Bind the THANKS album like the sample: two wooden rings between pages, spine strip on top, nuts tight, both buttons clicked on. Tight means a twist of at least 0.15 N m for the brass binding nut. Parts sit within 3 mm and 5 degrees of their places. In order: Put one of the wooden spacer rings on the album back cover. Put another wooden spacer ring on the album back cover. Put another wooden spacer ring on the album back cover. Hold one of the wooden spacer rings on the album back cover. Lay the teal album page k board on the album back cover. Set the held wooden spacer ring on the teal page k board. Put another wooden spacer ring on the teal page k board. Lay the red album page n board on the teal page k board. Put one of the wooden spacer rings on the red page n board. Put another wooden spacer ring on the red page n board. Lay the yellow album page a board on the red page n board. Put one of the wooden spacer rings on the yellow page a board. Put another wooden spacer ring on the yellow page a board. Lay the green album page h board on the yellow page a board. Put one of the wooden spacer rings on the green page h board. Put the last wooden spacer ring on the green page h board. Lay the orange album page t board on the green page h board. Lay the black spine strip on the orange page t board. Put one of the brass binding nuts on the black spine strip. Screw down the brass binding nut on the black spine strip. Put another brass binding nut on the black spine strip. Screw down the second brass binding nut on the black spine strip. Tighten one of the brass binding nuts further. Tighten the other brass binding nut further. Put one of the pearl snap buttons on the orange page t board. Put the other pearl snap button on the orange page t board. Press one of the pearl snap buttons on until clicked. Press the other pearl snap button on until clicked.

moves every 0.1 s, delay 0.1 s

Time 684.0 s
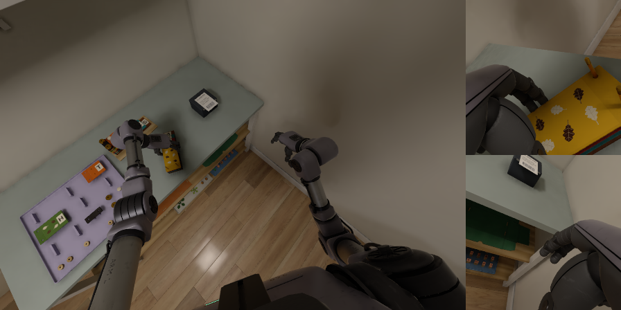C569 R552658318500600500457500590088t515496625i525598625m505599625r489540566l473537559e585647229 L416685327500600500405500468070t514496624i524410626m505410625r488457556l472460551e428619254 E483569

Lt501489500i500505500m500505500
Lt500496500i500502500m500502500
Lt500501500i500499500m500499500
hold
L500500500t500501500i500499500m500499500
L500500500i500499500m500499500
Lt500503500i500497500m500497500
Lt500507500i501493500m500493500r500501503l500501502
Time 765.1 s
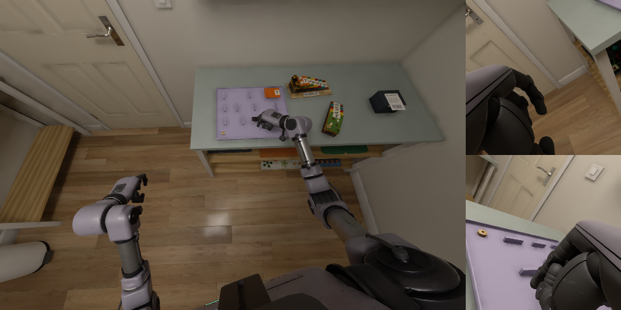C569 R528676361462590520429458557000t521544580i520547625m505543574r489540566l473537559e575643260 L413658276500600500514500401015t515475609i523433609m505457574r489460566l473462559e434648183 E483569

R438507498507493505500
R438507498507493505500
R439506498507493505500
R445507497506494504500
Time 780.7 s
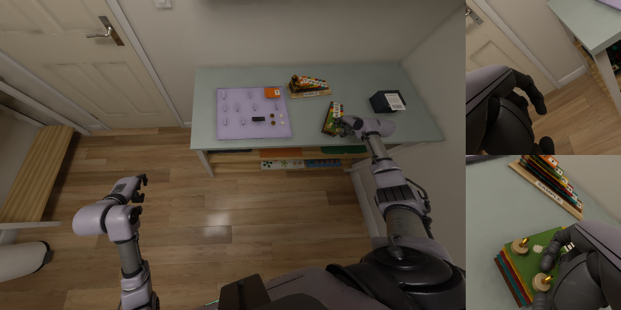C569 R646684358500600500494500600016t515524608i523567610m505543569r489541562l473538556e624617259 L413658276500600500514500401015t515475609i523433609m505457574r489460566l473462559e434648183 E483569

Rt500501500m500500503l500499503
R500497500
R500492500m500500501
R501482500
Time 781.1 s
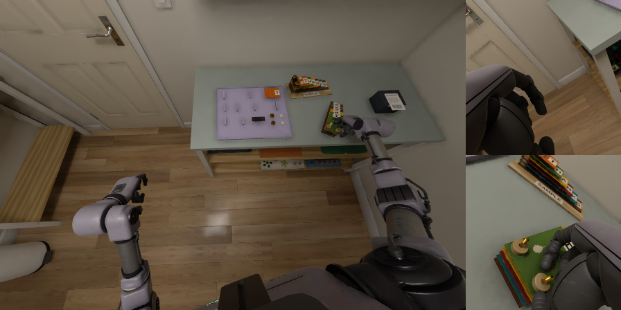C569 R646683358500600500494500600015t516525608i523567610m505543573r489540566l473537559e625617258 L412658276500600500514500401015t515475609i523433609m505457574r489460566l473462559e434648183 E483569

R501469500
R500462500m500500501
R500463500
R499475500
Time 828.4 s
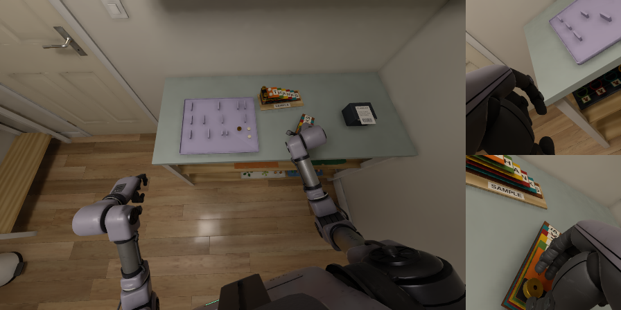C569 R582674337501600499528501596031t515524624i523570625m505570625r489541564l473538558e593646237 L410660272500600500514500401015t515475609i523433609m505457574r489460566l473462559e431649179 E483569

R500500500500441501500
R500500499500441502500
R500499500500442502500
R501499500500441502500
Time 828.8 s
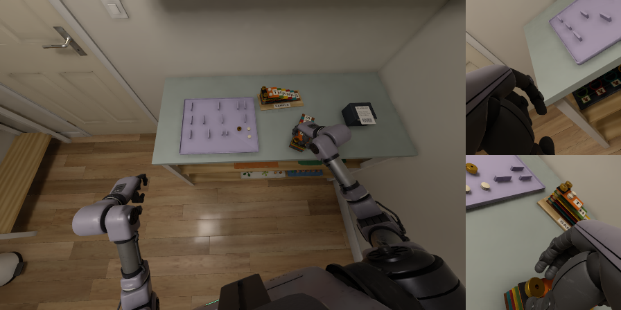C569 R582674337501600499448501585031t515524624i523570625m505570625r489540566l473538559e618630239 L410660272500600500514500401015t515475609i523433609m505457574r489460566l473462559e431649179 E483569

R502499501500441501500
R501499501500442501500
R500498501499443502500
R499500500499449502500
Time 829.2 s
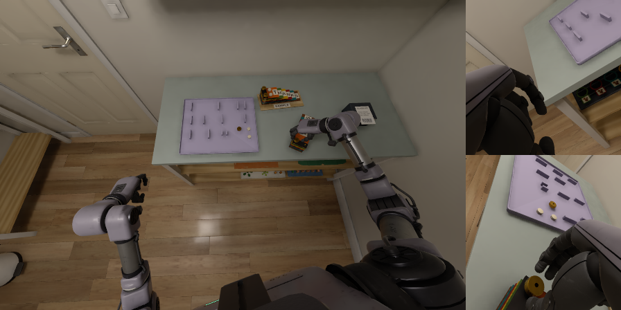C569 R582674337500600501401500511031t515524624i523570625m505570625r489540566l473538559e615626255 L410660272500600500514500401015t515475609i523433609m505457574r489460566l473462559e432649179 E483569

R499502500499459501500
R499506499499475500500
R499507500499488500500
R501506500499496499500
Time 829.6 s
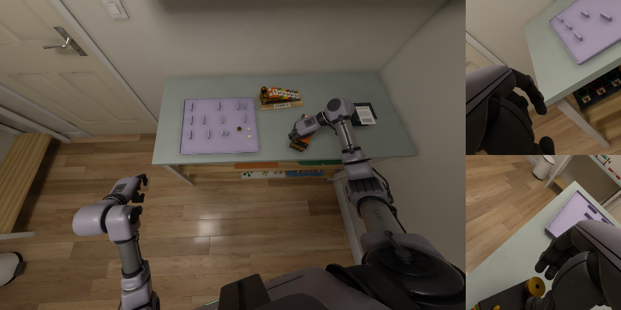C569 R582676337499600500402499480031t515524624i523570625m505570625r489540566l473538559e605628265 L410660272500600500514500401015t515475609i523433609m505457574r489460566l473462559e432649179 E483569

hold
R500500500
hold
Rt500501500i500498500m500498500
R499500500500501500500t500505500i500495500m500495500
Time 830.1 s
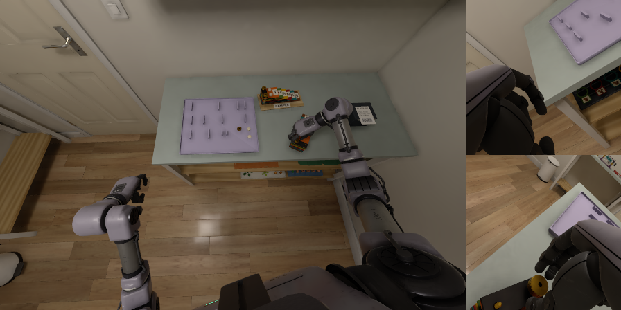C569 R582676337500600500402500479031t515524624i523570625m505570625r489540566l473538559e604628265 L410660272500600500514500401015t515475609i523433609m505457574r489460566l473462559e432649179 E483569

Rm500495500
R499500499500502500500t500504500i500495500m500495500
Rt500501500i500495500m500495500
Rt501502500i500499500m500499500
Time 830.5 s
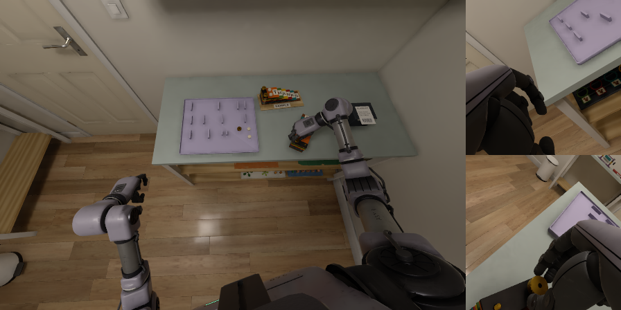C569 R582676337500600500402500481021t514528624i522564625m505564625r489540566l473538559e605628265 L410660272500600500514500401015t515475609i523433609m505457574r489460566l473462559e432649179 E483569

R500500501500504500500t501507498i500499499m500499499r500500499l500500499
R500500501500515500500t501509498i500498499m500498499r500500497l500500497
R500500500500529500500t501504499i500499499m500500499
R501501500500543500500t501506499i500495499m500497499r500500497
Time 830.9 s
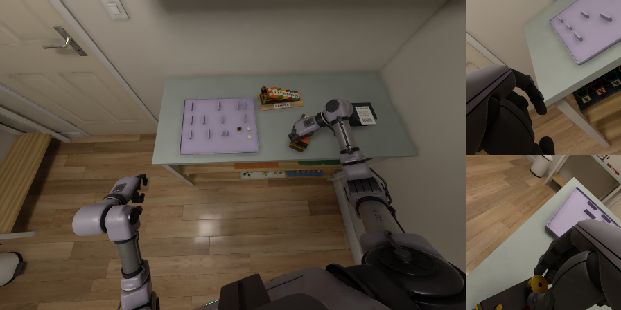C569 R582677337500600500400500495018t514530624i522564625m505563625r489540564l473538557e609628260 L410660272500600500514500401015t515475609i523433609m505457574r489460566l473462559e432649179 E483569

R501501500500553500500t501507499m500496499r500500497l500500498
R500500500501559500500t501508499i499494499m500495499l500500498
R499500500501559500500t502509497i499493498m500495498r500500497l500500498
R499500501501558501500t502510497l500501498
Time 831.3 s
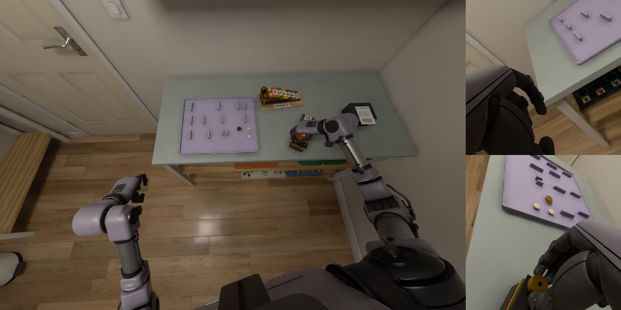C569 R582677337501600499422501563018t514530624i522563625m505562625r489540560l473538555e619628243 L410660272500600500514500401015t515475609i523433609m505457574r489460566l473462559e432649179 E483569

R498500501501560501500t502511497m500495498r500501497l500501498
R499500501502559500500l500501498
R499500501501559499500r500501498l500501498
R500500501501560499500r500501499
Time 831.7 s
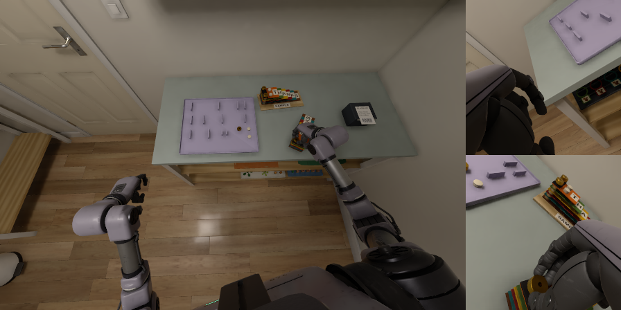C569 R582677337499600500493500600017t514530624i522563625m505561625r488541557l473539552e602642235 L410660272500600500514500401015t515475609i523433609m505457574r489460566l473462559e432649179 E483569

R500500501500560499500
R500500500500560499500
R499500500500558499500
R499500500499554499500
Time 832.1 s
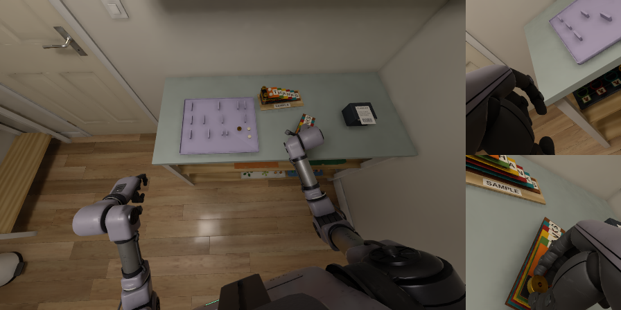C569 R582677338499600500568501573017t514530624i522563625m505561625r488542556l472539551e576649242 L410660272500600500514500401015t515475609i523433609m505457574r489460566l473462559e432649179 E483569

R499500500499546499500
R500500500499527499500
hold
R500500499500502499500
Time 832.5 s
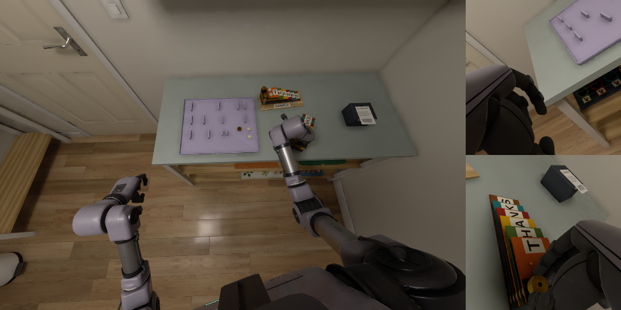C569 R582677338499600500596501530017t514530624i522563625m505561625r488542556l472539551e567648251 L410660272500600500514500401015t515475609i523433609m505457574r489460566l473462559e432649179 E483569

hold
R500500500
Rt502509498i500495499m500497499r500501499l500501500
Rt501503500i500498500m500499500r500501500
R501500501t500499500i500501500m500501500r500499500l500499500
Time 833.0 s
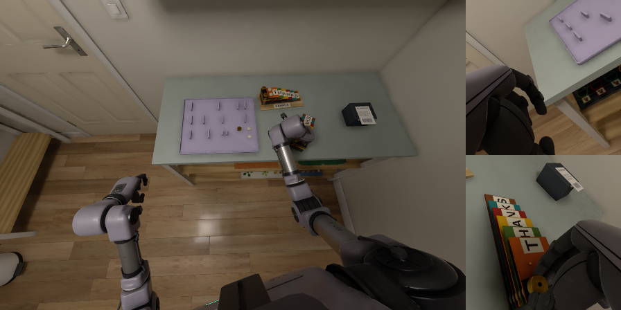C569 R582677338500600500596500529019t514529625i522563625m505562625r488542556l472540551e567648251 L410660272500600500514500401015t515475609i523433609m505457574r489460566l473462559e432649179 E483569

R501499501r500499501l500499500
R500499501500499500500i500501500m500501500
R500497500500498500500t500500499i500502500m500501500
R500496500500495500500t500498500i500503500m500503500
R500494500500485500500t501495500i500505500m500506500r500499502l500499502
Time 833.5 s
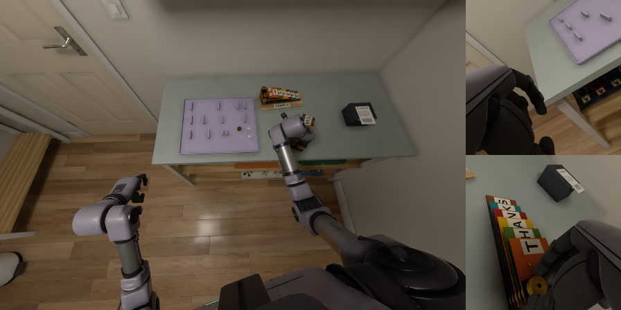C569 R582676338500600500595500532022t514527624i522565625m505563625r488542557l472539551e567648251 L410660272500600500514500401015t515475609i523433609m505457574r489460566l473462559e432649179 E483569

R500494500499471500500t501496500m500506500r500499505l500499505
R500496499500456500500r500498506l500499506
R501498499500447500500i500501500r500499506l500499505
R500500499500443500500r500500504l500500503
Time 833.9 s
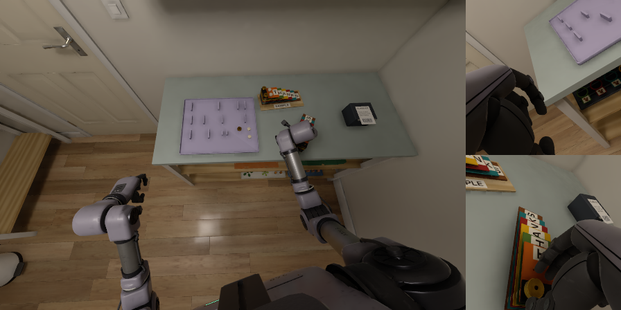C569 R582674338500600499564500577031t515524624i522569625m505569625r489540563l473538557e579649241 L410660272500600500514500401015t515475609i523433609m505457574r489460566l473462559e432649179 E483569

R500499500500442500500r500500503l500500502
R500499500500440501500
R500499499500440502500r500500501
R500500499500440502500
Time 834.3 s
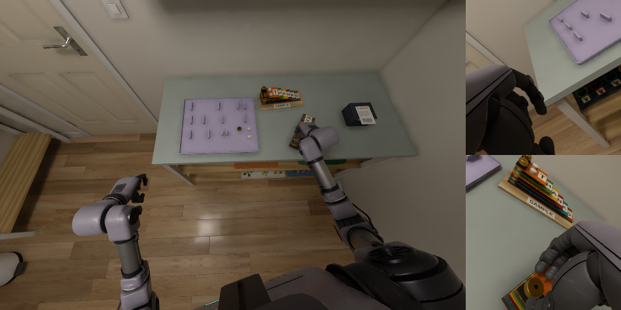C569 R582674337501600499487501599031t515523624i522569625m505569625r489540566l473538559e607639236 L410660272500600500514500401015t515475609i523433609m505457574r489460566l473462559e431649179 E483569

R500500500500441502500
R500499500500440501500
R501499501500441501500
R500499501500441502500
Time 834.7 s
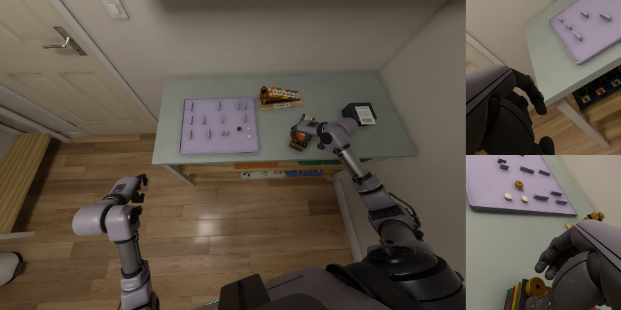C569 R582674337502600500413501549031t515523624i522569625m505569625r489540566l473538559e620626246 L410660272500600500514500401015t515475609i523433609m505457574r489460566l473462559e432649179 E483569

R499499501499442502500
R499499500499449501500
R499502500499460501500
R500506499499475500500
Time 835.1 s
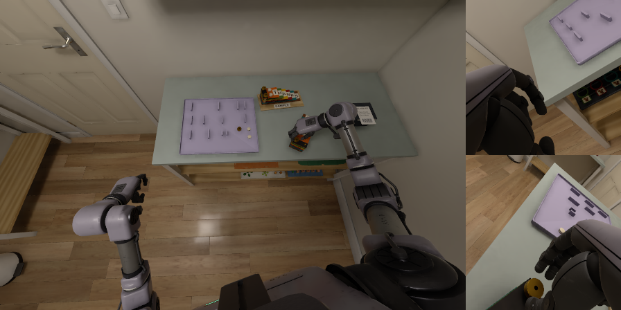C569 R582675337499600501401500486031t515523624i522569625m505569625r489540566l473538559e608627262 L410660272500600500514500401015t515475609i523433609m505457574r489460566l473462559e432649179 E483569

R500508499499488500500
R500506499499496500500
hold
hold
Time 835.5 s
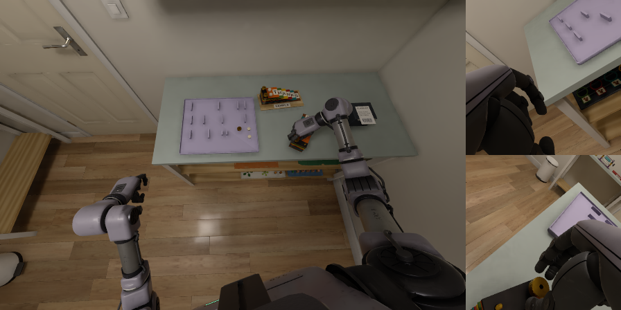C569 R582677337499600500402499480031t515523624i522569625m505569625r489540566l473538559e604628266 L410660272500600500514500401015t515475609i523433609m505457574r489460566l473462559e432649179 E483569

hold
R500500500t500501500i500499500m500499500
R500500501500501499500t500504500i500495500m500496500
R500500501500502499500t500508500
R500500500500502500500t500509500i500495500m500496500
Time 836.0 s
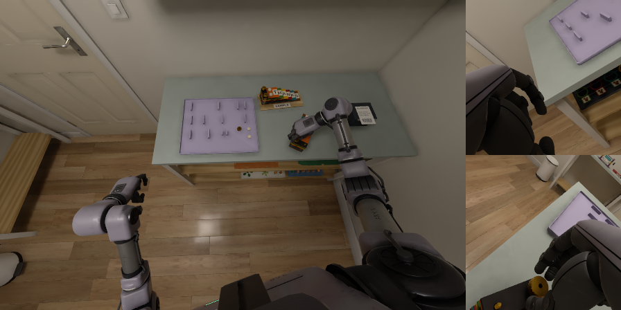C569 R582677338500600500402500481024t515527624i522566625m505566625r489540566l473538559e604628266 L410660272500600500514500401015t515475609i523433609m505457574r489460566l473462559e432649179 E483569

R500500500t500498500i500495500m500496500
R500500500500503500500m500496500
R499500500500515500500t500502500i500499500m500501500
R501500500500529500500t501509499i500498499m500499499r500500499l500500499
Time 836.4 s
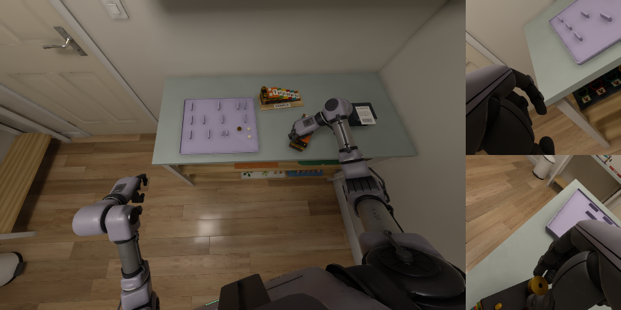C569 R581677338500600500400500495021t515527624i522563626m505564625r489540566l473538559e606628263 L410660272500600500514500401015t515475609i523433609m505457574r489460566l473462559e432649179 E483569

R502501499500544500500t501514497i500496498m500497498r500500497l500500497
R501501499500552500500t501513497i499493498m500495498
R500500499501558500500i499493498m500493498r500500497
R499500499501560500500r500500497l500500498
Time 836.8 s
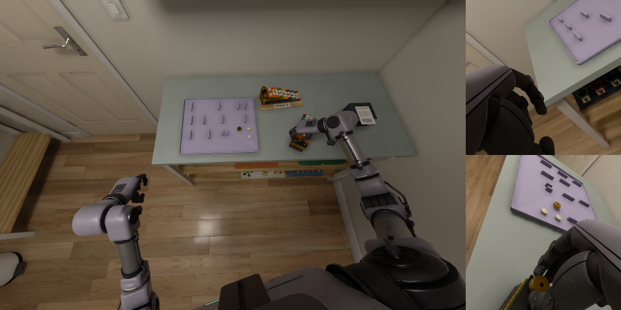C569 R582677337501600499422501563017t514531624i522562625m505564625r489540563l473538556e618627247 L410660272500600500514500401015t515475609i523433609m505457574r489460566l473462559e431649179 E483569

R498500499501559501500l500500498
R498500500501559501500t502511497r500500497l500500498
R499500501501559500500l500501498
R500500501501559499500r500501497l500501498
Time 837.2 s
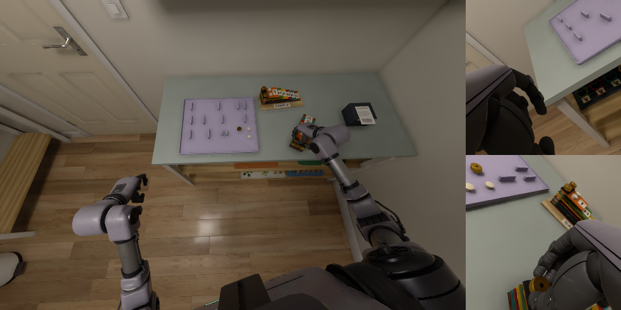C569 R582677337499600499483501599017t514531624i522562625m505563625r489540559l473538554e608638236 L410660272500600500514500401015t515475609i523433609m505457574r489460566l473462559e432649179 E483569

R500500501501559499500
R500500500500560499500r500501498l500501498
R499500500500559499500
R499500500500558499500
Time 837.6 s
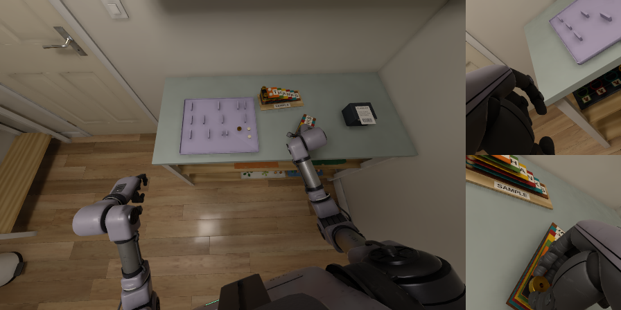C569 R582677338499600500561501580017t514531624i522562625m505563625r488541557l472539551e581649239 L410660272500600500514500401015t515475609i523433609m505457574r489460566l473462559e432649179 E483569

R499500500499554499500r500501499l500501499
R500500500499545499500
R500500500499528499500
hold
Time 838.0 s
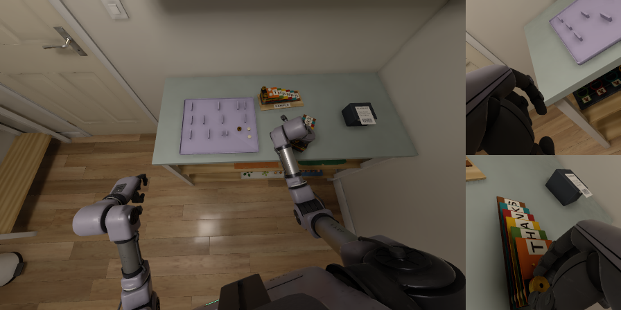C569 R582677338499600501595501530017t514531624i522562625m505563625r488542556l472540551e567648250 L410660272500600500514500401015t515475609i523433609m505457574r489460566l473462559e432649179 E483569

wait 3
R500500499t501507498i500497499m500496498
R501500499t500501500i500499500m500499500
R501499499t500499500i500501500m500501500
R501499499500499500500
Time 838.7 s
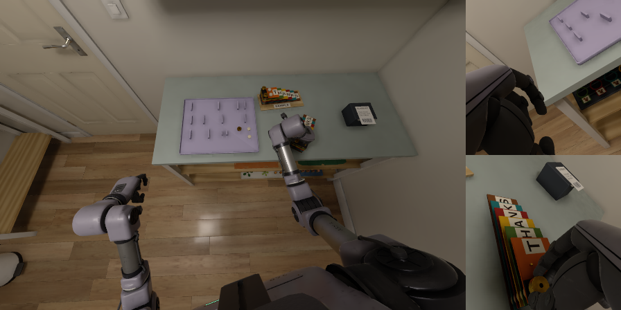C569 R582677337500600500596500529019t514529625i522562625m505564625r488542556l472540551e567648251 L410660272500600500514500401015t515475609i523433609m505457574r489460566l473462559e432649179 E483569

R501498499500498500500t500499500i500501500m500501500
R500496500500495499500i500501500m500501500
R500494500500485499500t500496500i500504500m500504500
R500494500500471500500t501495500i501506500m500505500r500499504l500499503
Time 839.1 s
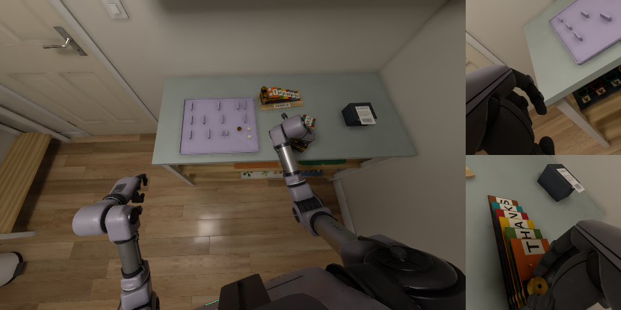C569 R582675337500600500594500534022t514528625i522564625m505565625r488542556l472540551e568648249 L410660272500600500514500401015t515475609i523433609m505457574r489460566l473462559e432649179 E483569

R501496499500457501500r500499505l501498505
R501498500500446500500t500498500r500499505l501498506
R500499500500442500500r500499505l500499505
R499499500501440501500r500499505l500499504
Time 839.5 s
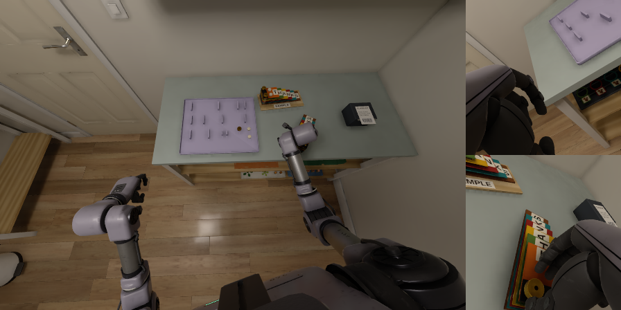C569 R582674337501600499547500588032t515523625i522570625m505570625r489541562l473538557e585648238 L410660272500600500514500401015t515475609i523433609m505457574r489460566l473462559e432649179 E483569

R499499500500440501500
R500499499500441501500
R500499500500441501500
R500499500500441502500
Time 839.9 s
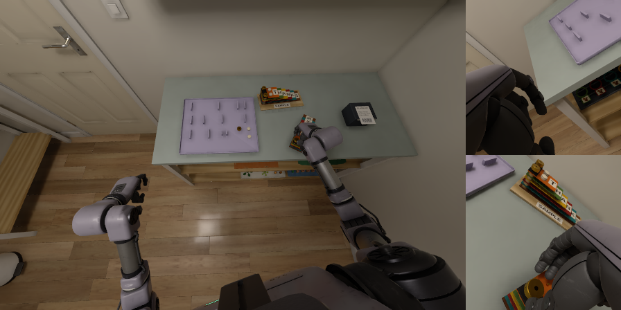C569 R582674337501600499476501597032t515523625i523570625m505570625r489540566l473537559e613634237 L410660272500600500514500401015t515475609i523433609m505457574r489460566l473462559e431649179 E483569

R501499500500441502500
R501499501500441502500
R500499501500441501500
R499498501499443501500
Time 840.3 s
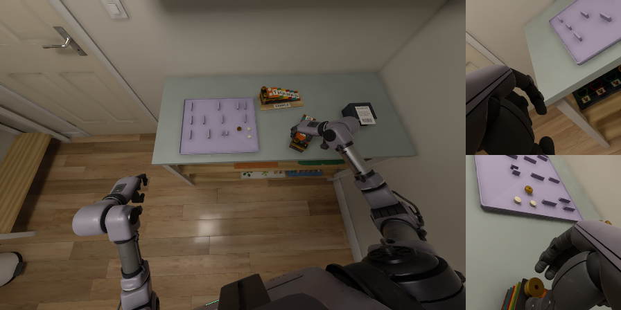C569 R582674337501600500412501548032t515523625i523570625m505570625r489540566l473537559e618625250 L410660272500600500514500401015t515475609i523433609m505457574r489460566l473462559e432649179 E483569

R498500500499449501500
R499502500499459501500
R499506500499475501500
R500507500499488500500
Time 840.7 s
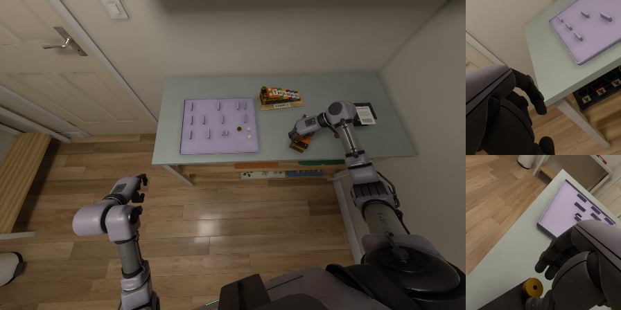C569 R582675337500600501401500483032t515523625i523570625m505570625r489540566l473537559e606627264 L410660272500600500514500401015t515475609i523433609m505457574r489460566l473462559e432649179 E483569

R500506499
hold
hold
hold
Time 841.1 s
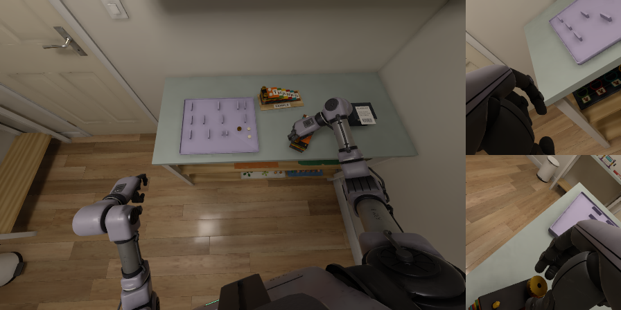C569 R582677337500600500402500480032t515523625i523570625m505570625r489540566l473537559e604628265 L410660272500600500514500401015t515475609i523433609m505457574r489460566l473462559e432649179 E483569

Rt500505500i500497500m500497500
R500500499500501500500t500506500i500495500m500495500
R500500499500502500500t500506500m500495500
Rt500503500i500495500m500495500
R500500500500502500500t501500500i500495500m500495500
